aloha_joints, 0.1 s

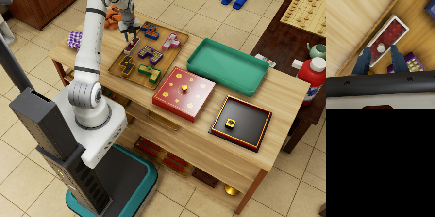R joints -19 47 94 0 39 -31, 611 190 73, 0 0 -100, 77 -64 0, 36. Torso joints 546. Base. Camera -400 -682 1314, 46 31 -83, 53 -85 -2
[-0.332, 0.827, 1.632, 0.000, 0.680, -0.545, 0.33, 0.546, 0.000, 0.000, 0.000]

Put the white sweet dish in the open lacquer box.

[-0.328, 0.860, 1.636, 0.001, 0.642, -0.549, 0.33, 0.546, 0.000, 0.000, 0.000]
